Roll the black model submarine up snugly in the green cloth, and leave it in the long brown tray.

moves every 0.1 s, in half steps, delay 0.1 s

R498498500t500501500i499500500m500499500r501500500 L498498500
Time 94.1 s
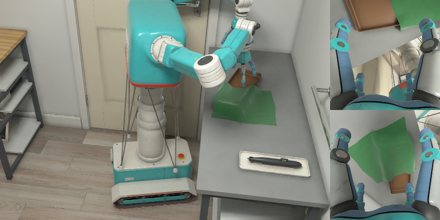C537 R584721608501600500488500599126t500427623i572500623m500572623r428500623e544682549 L595719680500600500512500401126t500573623i573500623m500427623r427500623e570677748

R504506501500502500500t500509500i491500500m500491500r509500500
R514520504500504500500t500512500i488500500m500488500r512500500
R529540506500508500500t500511499i489500499m500489499r511500499
R543560510500510500500t500508499i490500499m500490499r510500499
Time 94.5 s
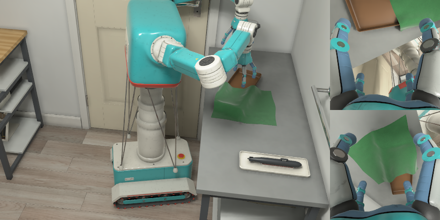C537 R588726609501600500491500600108t500439623i561500623m500561623r439500623e547684550 L594719680500600500512500401126t500573623i573500623m500427623r427500623e570677748

R549570511500512500500t500506500i489500500m500489500r511500500
R553574511500514500500t500505500i489500500m500489500r511500500
R555578512500516500500t500505500i495500500m500495500r505500500
R555580512500514500500t500506500i496500500m500496500r504500500
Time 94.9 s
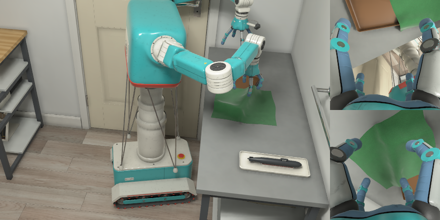C537 R599742612500600500501500600089t500446623i549500623m500549623r451500623e556693554 L594719680500600500512500401126t500573623i573500623m500427623r427500623e570677748

R553578513500514498500t500501500
R553578513500514498500t500508500i481500498m500481498r519500498
R545570510498512500500t500502500i499500500m500499500r501500500
R533560507498510500500t500506500i494500500m500494500r506500500
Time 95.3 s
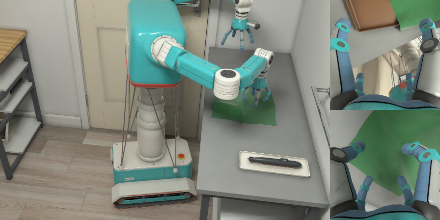C537 R610758614500600500510500599074t500452623i540500623m500540623r460500623e562701558 L595719680500600500512500401126t500573623i573500623m500427623r427500623e570677748

R522554503500506498500t500501500i507500500m500507500r493500500
R512550502i505500500m500505500r495500500
R506544501t500499500
R504536501
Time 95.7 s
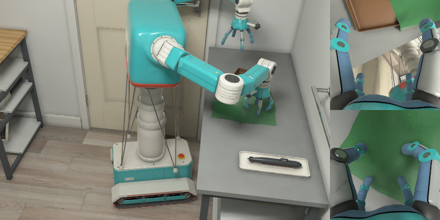C537 R615771615500600500514500599078t500454623i545500623m500545623r455500623e566709561 L595719680500600500512500401126t500573623i573500623m500427623r427500623e570677748

R502524500
hold
hold
R498498500
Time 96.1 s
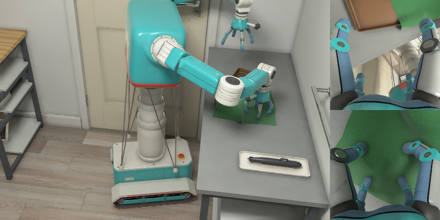C537 R615774615500600500514500599079t500454623i546500623m500546623r454500623e567711562 L595719680500600500513500401126t500573623i573500623m500427623r427500623e570677748

hold
Rr499500500
hold
R498496500m500501500
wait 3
R498498500
R498500500
R498504500
R498506500
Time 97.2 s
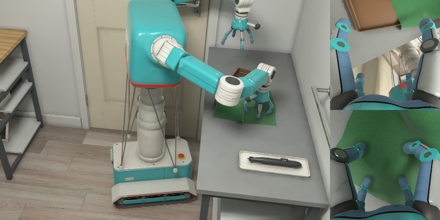C537 R615774615500600500514500599080t500454623i546500623m500547623r453500623e566711562 L595719680500600500512500401126t500573623i573500623m500427623r427500623e570677748

hold
hold
R495504491
R492504473r500500501
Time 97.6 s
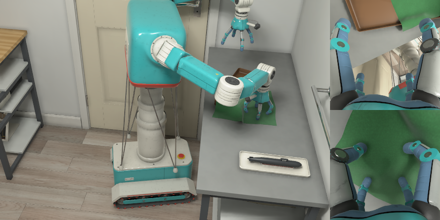C537 R615774615501600500514499599080t500454623i546500623m500547623r453500623e566711561 L594719680500600500512499401126t500573623i573500623m500427623r427500623e570677748

R486504454
R484504443i501500501m500499501
R482506441498498502500m500499500
R482506441
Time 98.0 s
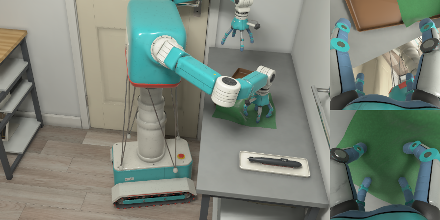C537 R613774607501600501513499599081t500454623i546500623m500548623r453500623e560708556 L594719680500600499512499401126t500573623i573500623m500427623r427500623e570677748

R483506437r501500500
R483504437500500502500i502500500
R482504439
R482504441
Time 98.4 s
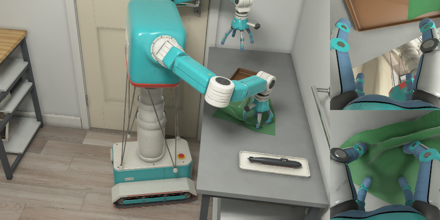C537 R610774595501600501512499599080t500454623i546500623m500547623r453500623e553705551 L594719680500600499512499401126t500573623i573500623m500427623r427500623e570677748

R482504441498498502500
R482504439
R482504439
R483506437
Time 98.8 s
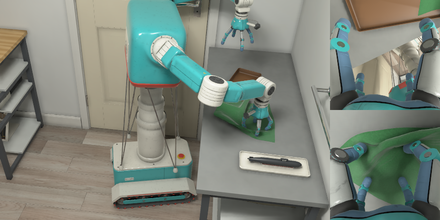C537 R608775585501600500511500599080t500454623i547500623m500547623r454500623e548702548 L594719680500600499512499401126t500573623i573500623m500427623r427500623e570677748

R484504443500500502500
R485504447r500500501
R489504462
R491504479
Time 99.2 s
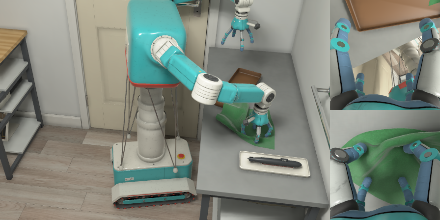C537 R605775573501600501510499599080t500454623i547500623m500547623r454500623e541698545 L594719680500600499512499401126t500573623i573500623m500427623r427500623e570677748

hold
hold
hold
R495504491
R497506481
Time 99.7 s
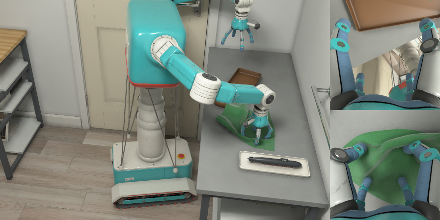C537 R605775572501600501510499599080t500454623i547500623m500547623r453500623e541697545 L594719680500600499512499401126t500573623i573500623m500427623r427500623e570677748

R496504469
R495504463
R497506465
R497504477
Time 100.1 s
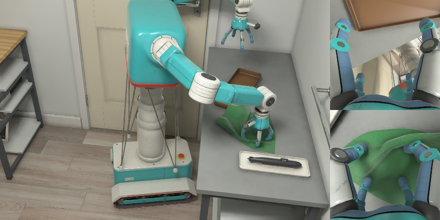C537 R605774567501600501510499599080t500454623i547500623m500547623r454500623e540697544 L594719680500600499512499401126t500573623i573500623m500427623r427500623e570677748

hold
Rr499500500
Rr498500500
R498496498500500500500
R498482498i499500500
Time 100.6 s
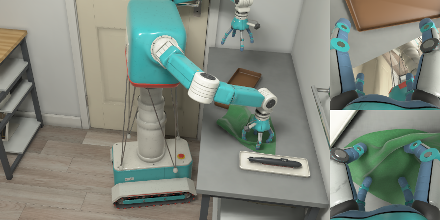C537 R605775565501600500510499599080t500454623i547500623m500547623r454500623e539696544 L594719680500600499512499401126t500573623i573500623m500427623r427500623e570677748

R496466499500500502500
R483450506
R468446514498502502500r501500500
R442464528498504502500
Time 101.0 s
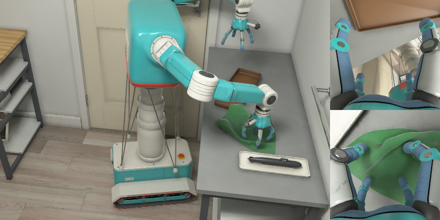C537 R603767566500600500510500599080t500454623i547500623m500547623r453500623e536691544 L595719680500600500512500401126t500573623i573500623m500427623r427500623e570677748

R418488539500506502500
R405502543499506504500
R403504545499506504500
R407504544499506504500
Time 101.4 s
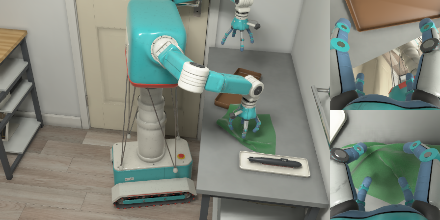C537 R588765573499600499514502599080t500454623i547500623m500547623r453500623e528684543 L594719680500600500513500401126t500573623i573500623m500427623r427500623e570677748

R416504541
R435504531500502502500
R457502520500502502500
R476500511500502502500
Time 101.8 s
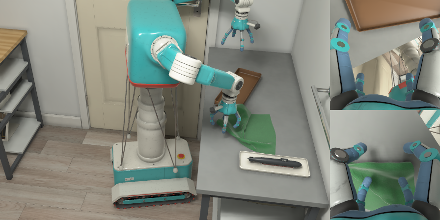C537 R569766581497600498517503599080t500454623i547500623m500547623r454500623e521676545 L594719680500600500512500401126t500573623i573500623m500427623r427500623e570677748

hold
hold
hold
hold
R499500480500506498500
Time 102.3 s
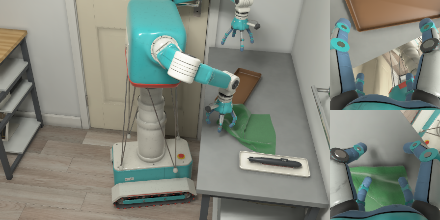C537 R567767582496600498517503598080t500454623i547500623m500547623r454500623e521676545 L594719680500600500512500401126t500573623i573500623m500427623r427500623e570677748

R498504459500512498500
R497510449500516498500
R497518451500516498500
R500524470500510500500
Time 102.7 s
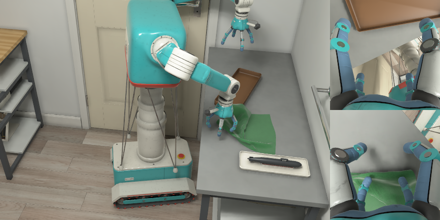C537 R567769574497600498526502596080t500454623i547500623m500547623r454500623e518672546 L594719680500600500512500401126t500573623i573500623m500427623r427500623e570677748

R503528490
R511518506
R516506512
R520498513
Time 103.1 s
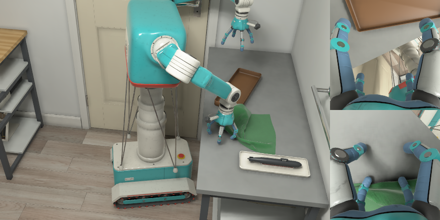C537 R569774572497600499529502596080t500454623i547500623m500547623r454500623e520675545 L595719680500600500512500401126t500573623i573500623m500427623r427500623e570677748

R520498513
R520498513
R519498511
hold
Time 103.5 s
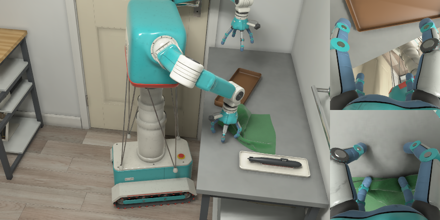C537 R574774575497600498529502596080t500454623i547500623m500547623r454500623e524681544 L595719680500600500513500401126t500573623i573500623m500427623r427500623e570677748

R502498502
hold
hold
hold
R495496503500494500500
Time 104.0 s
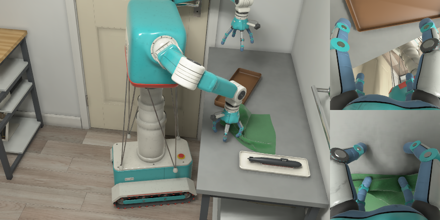C537 R575774575497600498529502596080t500454623i547500623m500547623r454500623e525681544 L595719680500600500513500401126t500573623i573500623m500427623r427500623e570677748

R493496507502488500500
R488496512502482502500
R486496516503476505500
R483496518503474505500
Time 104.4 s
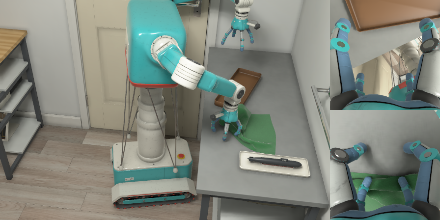C537 R573773577496600499519502598080t500454623i547500623m500547623r454500623e524681544 L594719680500600500512500401126t500573623i573500623m500427623r427500623e570677748

R485496518504476503500
R488498514502482502500
R491498509502488502500
hold
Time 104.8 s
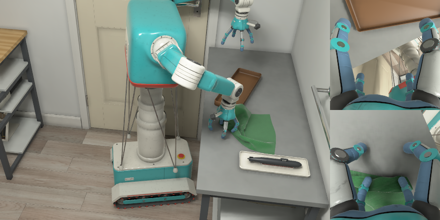C537 R570773581493600500503500600080t500454623i547500623m500547623r454500623e525681544 L594719680500600500512500401126t500573623i573500623m500427623r427500623e570677748

R498496502500498500500
hold
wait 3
R498500500
hold
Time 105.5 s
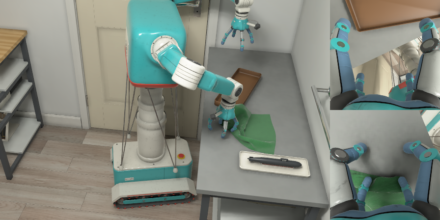C537 R570773581493600500502500600080t500454623i547500623m500547623r454500623e525681544 L594719680500600500512500401126t500573623i573500623m500427623r427500623e570677748

R498502500
R498502498
R492502487500496500500
R481502475500492500500r499500500
